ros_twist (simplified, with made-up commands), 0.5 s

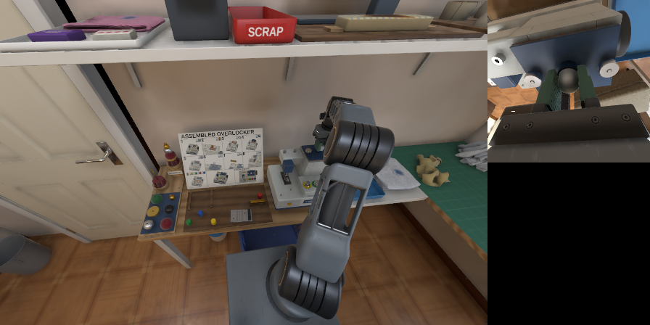R 516 -268 265, -1 0 -100, -3 -100 0, 26. Base. Camera 19 155 749, 68 -10 -73, -14 -99 0

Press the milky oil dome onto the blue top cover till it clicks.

twist: {linear: {x: 0.000, y: 0.000, z: -0.028}, angular: {x: 0.00, y: 0.00, z: 0.00}}
gripper: {position: 0.000}
cmd_vel: {linear: {x: 0.000, y: 0.000}, angular: {z: 0.000}}
